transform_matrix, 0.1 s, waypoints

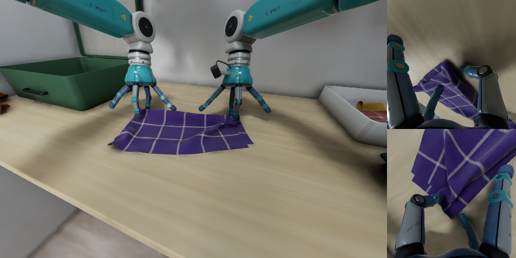R 536 -85 824, -33 0 -95, 94 -4 -33, 47, tips 0 -31 123, 95 0 110, 0 30 123, -96 0 108. L 536 185 823, -32 0 -95, 95 3 -32, 48, tips 0 30 123, 96 0 108, 0 -31 123, -94 0 111. Base. Head 4 34. Camera 166 6 1014, 83 6 -56, 7 -100 0
right matrix: 0.040 0.945 -0.326 0.536 0.999 -0.040 0.005 -0.085 -0.009 -0.326 -0.945 0.824; gripper: 0.047; thumb: 0.000 -0.031 0.123; index: 0.095 0.000 0.110; middle: 0.000 0.030 0.123; ring: -0.096 0.000 0.108
left matrix: -0.024 0.945 -0.325 0.536 1.000 0.025 0.001 0.185 0.009 -0.325 -0.946 0.823; gripper: 0.048; thumb: 0.000 0.030 0.123; index: 0.096 0.000 0.108; middle: 0.000 -0.031 0.123; ring: -0.094 0.000 0.111
base: 0.000 0.000 0.000
head: 0.070 0.594

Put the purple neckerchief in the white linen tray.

right matrix: 0.048 0.946 -0.321 0.538 0.999 -0.049 0.004 -0.085 -0.012 -0.320 -0.947 0.834; gripper: 0.050; index: 0.097 0.000 0.108; middle: 0.000 0.031 0.123
left matrix: -0.026 0.947 -0.321 0.537 1.000 0.027 -0.001 0.185 0.008 -0.321 -0.947 0.829; gripper: 0.045; thumb: 0.000 0.029 0.123; index: 0.095 0.000 0.109; middle: 0.000 -0.030 0.123; ring: -0.096 0.000 0.108
base: -0.001 0.000 -0.001
head: 0.070 0.590
